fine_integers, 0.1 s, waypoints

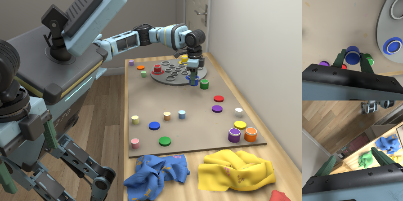R 342 -403 1125, 0 0 -100, 0 100 0, 110. L 505 448 891, 0 0 -100, 1 100 0, 42. Base. Camera 700 -668 1484, -30 79 -53, 95 32 -6
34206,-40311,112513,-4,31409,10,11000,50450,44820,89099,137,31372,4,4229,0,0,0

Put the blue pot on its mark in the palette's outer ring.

34185,-40310,112514,-8,31413,1,11000,48638,52353,89582,-6,31408,-5,3287,21,-44,-4
